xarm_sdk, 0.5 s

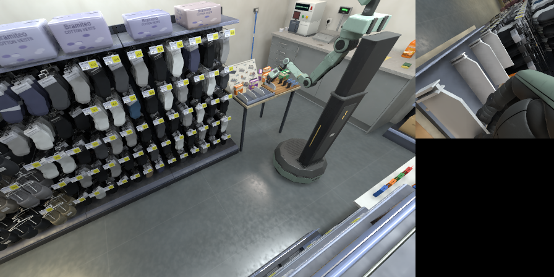R 630 158 906, 37 4 -93, -12 99 0, 0, tips 20 47 148, 31 65 150, 8 66 149, -14 51 69. Base. Camera -870 1411 1900, 67 -20 -71, -35 -93 -6
arm.set_servo_cartesian([629.8, 158.5, 905.7, -179.8, 21.9, -173.0])
arm.set_gripper_position(0)
arm.move_thumb(19.5, 47.1, 148.0)
arm.move_index(31.3, 65.1, 149.7)
arm.move_middle(7.6, 65.6, 149.4)
arm.move_ring(-13.7, 50.5, 68.7)
base.move(0.0, 0.0, 0.0)

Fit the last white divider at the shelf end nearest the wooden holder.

arm.set_servo_cartesian([629.3, 184.7, 882.2, -180.3, 22.1, -173.1])
arm.move_thumb(22.5, 70.5, 138.6)
arm.move_index(28.5, 53.5, 144.9)
arm.move_middle(6.9, 54.6, 143.8)
arm.move_ring(-13.7, 50.7, 68.3)
